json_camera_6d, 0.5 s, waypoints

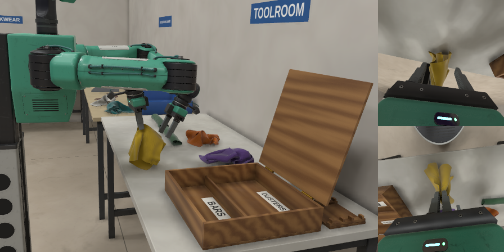R -193 0 1443, 13 94 31, -37 -24 90, 7. L -99 27 1498, -47 88 1, 40 23 -89, 73. Base. Camera 1378, 4 -97 -24
{"right": {"position": [-0.193, 0.000, 1.443], "rotation": [-0.919, 0.233, -0.319, -0.372, -0.241, 0.896], "gripper": 0.007}, "left": {"position": [-0.099, 0.027, 1.498], "rotation": [0.784, 0.414, 0.463, 0.402, 0.228, -0.887], "gripper": 0.073}, "base": [0.000, 0.000, 0.000]}

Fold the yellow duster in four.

{"right": {"position": [-0.193, 0.000, 1.443], "rotation": [-0.919, 0.233, -0.319, -0.372, -0.241, 0.896], "gripper": 0.005}, "left": {"position": [-0.108, 0.035, 1.506], "rotation": [0.681, 0.524, 0.512, 0.468, 0.226, -0.854], "gripper": 0.084}, "base": [0.000, 0.000, 0.000]}
